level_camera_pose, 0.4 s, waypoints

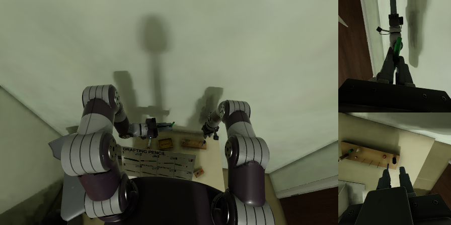R 268 842 472, 1 100 1, 96 -1 30, 23. L 0 609 397, 95 21 24, -19 -26 95, 12. Base. Camera 972, 0 78 63, 100 0 0
R567710368501600501596499530023 L500652349595521524481474595012 B500500500

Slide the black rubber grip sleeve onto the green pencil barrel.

R567718368501600501599499487023 L500652349595521524481474595000
